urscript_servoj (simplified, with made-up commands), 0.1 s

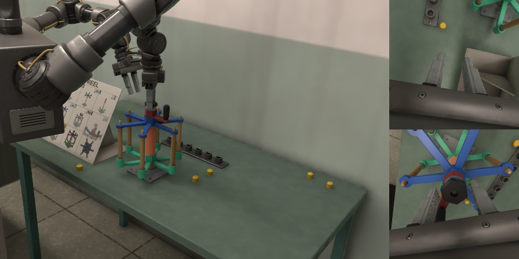R joints 133 15 -123 119 -53 26 -133, 444 -130 272, 0 0 -100, 60 80 0, 52. L joints 105 36 -98 115 -62 7 -80, 511 131 227, 13 -39 -91, -95 -30 0, 29. Torso joints 716. Base. Camera -204 -1303 766, 53 75 -40, 83 -56 6
right: servoj([2.3187, 0.2667, -2.1504, 2.0843, -0.9222, 0.4613, -2.3172])
right: rq_move(135)
left: servoj([1.8239, 0.6311, -1.7065, 2.0029, -1.0797, 0.1302, -1.4021])
left: rq_move(189)
set_torso([0.716])
set_base([0.000, 0.000, 0.0000])

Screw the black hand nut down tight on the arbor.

right: servoj([2.3181, 0.2665, -2.1504, 2.0834, -0.9225, 0.4613, -2.3178])
right: rq_move(227)
set_base([0.000, 0.000, 0.0001])
